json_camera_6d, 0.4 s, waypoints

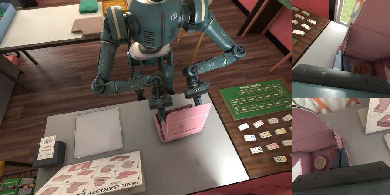R 80 108 695, 14 91 39, -98 18 -7, 2. L 289 60 737, 29 95 11, -93 30 -19, 3. Base. Camera 831, -1 -49 -87
{"right": {"position": [0.080, 0.108, 0.695], "rotation": [0.134, 0.377, -0.916, -0.981, 0.184, -0.067], "gripper": 0.002}, "left": {"position": [0.289, 0.060, 0.737], "rotation": [0.215, 0.049, -0.975, -0.934, 0.302, -0.191], "gripper": 0.003}, "base": [0.000, 0.000, 0.000]}

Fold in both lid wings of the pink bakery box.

{"right": {"position": [0.068, 0.103, 0.740], "rotation": [0.094, 0.015, -0.995, -0.971, 0.221, -0.088], "gripper": 0.000}, "left": {"position": [0.289, 0.058, 0.779], "rotation": [0.083, -0.298, -0.951, -0.948, 0.269, -0.167], "gripper": 0.000}, "base": [0.000, 0.000, 0.000]}
